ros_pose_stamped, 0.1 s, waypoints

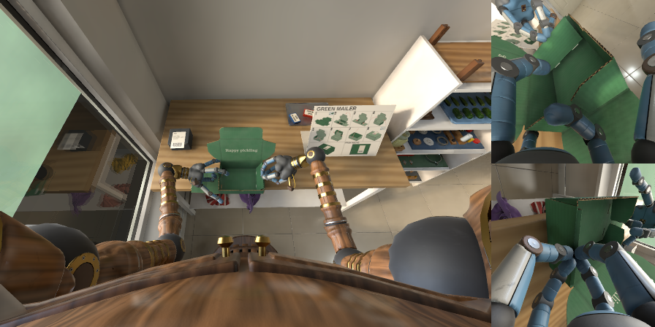R 510 -109 932, 4 69 -72, 66 52 54, 7, tips 0 -13 171, 13 4 176, 2 13 176, -7 0 166. L 506 113 901, -1 -94 -34, -100 1 0, 195, tips 0 127 172, 60 0 178, 0 -109 179, 26 0 113. Base. Head -1 62. Camera 96 -1 1836, 47 -1 -88, -2 -100 0
right_pose: {position: {x: 0.5100, y: -0.1088, z: 0.9323}, orientation: {x: -0.337, y: -0.865, z: -0.354, w: 0.114}}
right_gripper: {position: 0.0067}
right_thumb: {thumb_x: 0.0000, thumb_y: -0.0134, thumb_z: 0.1711}
right_index: {index_x: 0.0131, index_y: 0.0039, index_z: 0.1755}
right_middle: {middle_x: 0.0023, middle_y: 0.0129, middle_z: 0.1760}
right_ring: {ring_x: -0.0073, ring_y: 0.0001, ring_z: 0.1664}
left_pose: {position: {x: 0.5058, y: 0.1128, z: 0.9011}, orientation: {x: 0.575, y: -0.582, z: 0.403, w: 0.409}}
left_gripper: {position: 0.1954}
left_thumb: {thumb_x: 0.0000, thumb_y: 0.1265, thumb_z: 0.1717}
left_index: {index_x: 0.0598, index_y: 0.0000, index_z: 0.1785}
left_middle: {middle_x: 0.0000, middle_y: -0.1093, middle_z: 0.1789}
left_ring: {ring_x: 0.0257, ring_y: 0.0000, ring_z: 0.1134}
base: {forward: 0.0000, left: 0.0000, turn_left: 0.000}
head: {pan: -0.016, tilt: 1.081}

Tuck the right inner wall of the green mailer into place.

right_pose: {position: {x: 0.5100, y: -0.1079, z: 0.9244}, orientation: {x: -0.340, y: -0.865, z: -0.350, w: 0.114}}
right_gripper: {position: 0.0005}
right_thumb: {thumb_x: 0.0000, thumb_y: -0.0073, thumb_z: 0.1678}
right_index: {index_x: -0.0120, index_y: 0.0001, index_z: 0.1575}
right_middle: {middle_x: 0.0004, middle_y: -0.0130, middle_z: 0.1578}
right_ring: {ring_x: -0.0038, ring_y: -0.0004, ring_z: 0.1640}
left_pose: {position: {x: 0.5062, y: 0.1069, z: 0.8982}, orientation: {x: 0.577, y: -0.582, z: 0.404, w: 0.407}}
left_thumb: {thumb_x: 0.0000, thumb_y: 0.1267, thumb_z: 0.1716}
left_index: {index_x: 0.0602, index_y: 0.0000, index_z: 0.1786}
left_middle: {middle_x: 0.0000, middle_y: -0.1092, middle_z: 0.1792}
left_ring: {ring_x: 0.0256, ring_y: 0.0000, ring_z: 0.1135}
base: {forward: 0.0006, left: 0.0000, turn_left: 0.001}
head: {pan: -0.014, tilt: 1.081}
